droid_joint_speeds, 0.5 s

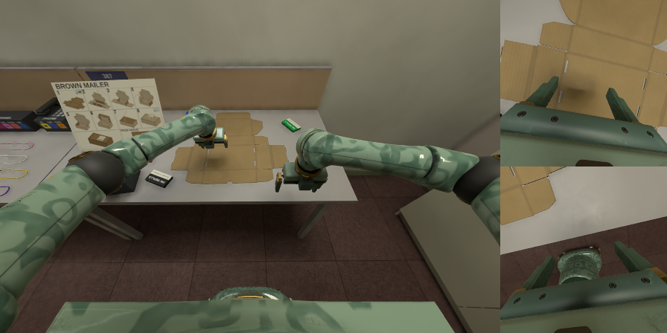R joints 76 40 -86 114 98 -104 107, 435 -150 869, 10 0 -100, 0 -100 0, 110. L joints 72 18 -74 59 70 -78 67, 672 154 833, 41 1 -91, 3 -100 0, 90. Torso joints 313. Base. Head 0 52. Camera 152 0 1342, 62 0 -78, 0 -100 0

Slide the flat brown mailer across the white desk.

[0.00, 0.00, 0.00, 0.00, 0.00, 0.00, 0.00, 0.00, -0.02, -0.06, -0.01, -0.10, -0.09, 0.11, -0.03, 0.18, 0.000, 0.000, 0.000, 0.000, 0.00, 0.00]
